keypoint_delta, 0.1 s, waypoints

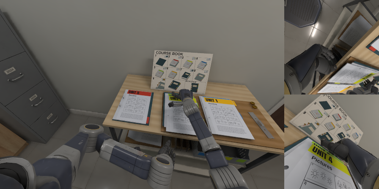R 277 560 599, 12 82 56, 10 -57 81, 0, tips 74 70 89, 21 67 125, 4 67 126, -12 66 122, -27 68 109. L 124 559 252, 48 26 84, 13 -96 23, 25, tips 15 -27 125, 21 -67 125, 4 -67 125, -12 -68 122, -28 -71 110. Base. Camera 593, 0 66 75, 100 0 0

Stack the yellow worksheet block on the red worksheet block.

R497509481500499500500499500t500500500i500500500m500500500r500499500l501499499 L501499500498498502498506499t500500500i500500500m500500500r500500500l500500500 B500500500
